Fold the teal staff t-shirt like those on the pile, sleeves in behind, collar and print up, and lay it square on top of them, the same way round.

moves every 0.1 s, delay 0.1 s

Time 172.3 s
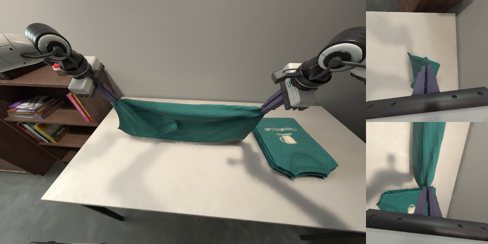C544 R580579347504590543508457590005e624527262 L422579363503590543508457590004e376523275

R497537463493500501500 L496536464493500500500
R497536465493500501500 L496536465493500500500
R497535465493500501500 L497534466494500501500
R497534465494500501500e505506488 L497534466495500501500
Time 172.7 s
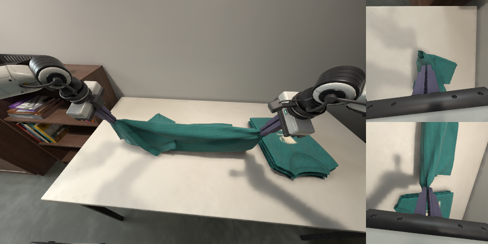C544 R579595331503594534508466594005e628532255 L420595347503594534509466594004e370528268

R497532466494500500500 L497532467495500500500
R497531467494500500500 L497531468495500500500
R497530469494500501500 L497530469495500501500
R498528471494500501500 L497527471495500501500
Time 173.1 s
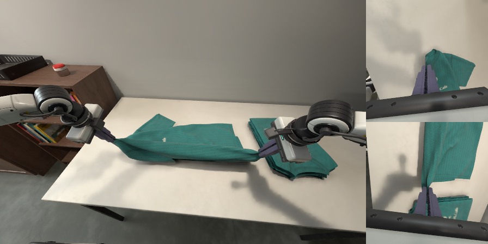C544 R577610316503597526509474596005e631535250 L419610333502596527509473596004e367532261

R498525473495500500500 L497525473496500500500
R497524474495500500500 L497524475496500500500
R498522476495500500500 L497523476496500500500
R499520477496500501500 L498521478496500500500
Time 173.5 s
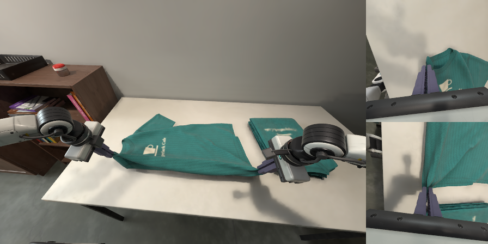C544 R576621304502598518509482598005e632539247 L418621321502598522509478597004e365536256

R499519478497500501500 L498519479497500501500
R498517480497500500500 L498518480497500501500
R498516482497500500500 L499517482497500500500
R498515483497500500500 L498516484497500500500
